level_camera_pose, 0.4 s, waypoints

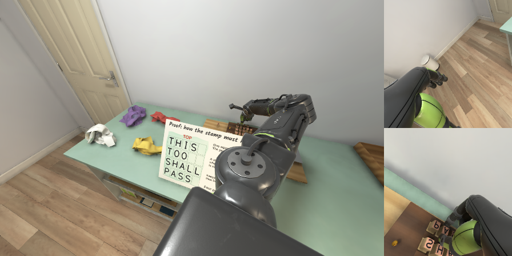R 345 555 697, 0 100 0, 40 0 92, 4, tips 16 33 124, 16 59 125, 7 46 62, -10 43 56, -22 42 51. L -571 239 -69, 0 100 0, 87 0 -50, 96, tips 15 12 123, 21 -106 124, 4 -106 125, -13 -107 122, -28 -104 102. Base. Head -60 40. Camera 614, 0 65 76, 100 0 0
R586639424500600500540500592004t500500500i500500500m500500500r500500500l500500500 L357560233500600500587500450096t500500500i500500500m500500500r500500500l500500500 B500500500 E500500

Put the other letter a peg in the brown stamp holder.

R586639424500600500540500592006t500498500i500502500 E501500
